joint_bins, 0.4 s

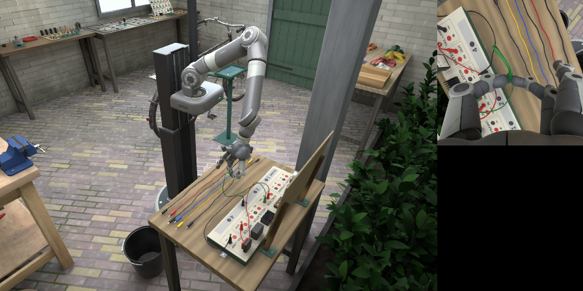R joints -16 51 -51 113 26 35 154, 494 -304 143, -7 -35 -93, -84 53 -14, 5, tips 0 -17 158, 30 94 176, 0 12 160, -30 94 176. Torso joints 888. Base. Camera 973 -1177 1039, -43 68 -59, 84 54 1

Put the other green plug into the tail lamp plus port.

135 167 118 88 112 102 108 0 128 128 128 128 128 128 128 128 128 128 128 128 129 128 128 128
